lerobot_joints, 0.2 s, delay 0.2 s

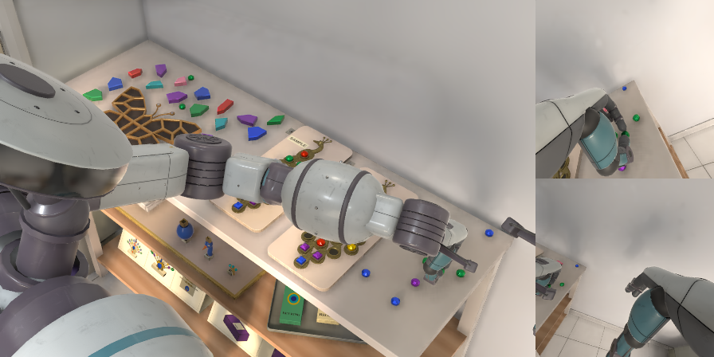R joints -22 112 44 113 73 -52 51, 719 -381 264, 0 0 -100, 100 0 0, 119, tips 21 -14 152, 30 130 154, 6 130 155. L joints 86 11 -74 87 23 -92 82, 788 -121 30, 0 0 -100, -96 -26 0, 2, tips 24 -40 134, 28 -71 136, 9 -54 83. Torso joints 448. Base. Camera 2 -543 1083, 45 56 -69, 77 -63 -1
{"right_j1.pos": -22.2, "right_j2.pos": 112.5, "right_j3.pos": 44.4, "right_j4.pos": 113.1, "right_j5.pos": 72.7, "right_j6.pos": -51.6, "right_j7.pos": 51.0, "right_grip.pos": 100, "right_thumb_x.pos": 21.3, "right_thumb_y.pos": -13.5, "right_thumb_z.pos": 151.9, "right_index_x.pos": 30.0, "right_index_y.pos": 129.6, "right_index_z.pos": 153.6, "right_middle_x.pos": 5.7, "right_middle_y.pos": 130.2, "right_middle_z.pos": 154.5, "left_j1.pos": 86.4, "left_j2.pos": 11.3, "left_j3.pos": -74.3, "left_j4.pos": 86.6, "left_j5.pos": 23.2, "left_j6.pos": -91.9, "left_j7.pos": 82.2, "left_grip.pos": 2, "left_thumb_x.pos": 24.4, "left_thumb_y.pos": -39.8, "left_thumb_z.pos": 133.6, "left_index_x.pos": 27.5, "left_index_y.pos": -71.2, "left_index_z.pos": 136.1, "left_middle_x.pos": 8.9, "left_middle_y.pos": -54.2, "left_middle_z.pos": 82.6, "t1.pos": 448.0, "forward.pos": 0.0, "left.pos": 0.0, "turn_left.pos": 0.0}

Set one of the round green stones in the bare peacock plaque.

{"right_j1.pos": -22.2, "right_j2.pos": 112.5, "right_j3.pos": 44.4, "right_j4.pos": 113.2, "right_j5.pos": 72.7, "right_j6.pos": -51.7, "right_j7.pos": 51.0, "right_grip.pos": 100, "right_thumb_x.pos": 21.2, "right_thumb_y.pos": -13.5, "right_thumb_z.pos": 151.9, "right_index_x.pos": 30.0, "right_index_y.pos": 129.5, "right_index_z.pos": 153.6, "right_middle_x.pos": 5.7, "right_middle_y.pos": 130.2, "right_middle_z.pos": 154.5, "left_j1.pos": 85.6, "left_j2.pos": 18.5, "left_j3.pos": -73.3, "left_j4.pos": 97.4, "left_j5.pos": 24.6, "left_j6.pos": -96.2, "left_j7.pos": 83.1, "left_grip.pos": 0, "left_thumb_x.pos": 24.9, "left_thumb_y.pos": -45.5, "left_thumb_z.pos": 130.2, "left_index_x.pos": 28.2, "left_index_y.pos": -65.9, "left_index_z.pos": 132.5, "left_middle_x.pos": 8.9, "left_middle_y.pos": -55.2, "left_middle_z.pos": 79.6, "t1.pos": 447.5, "forward.pos": 0.0, "left.pos": 0.0, "turn_left.pos": 0.0}
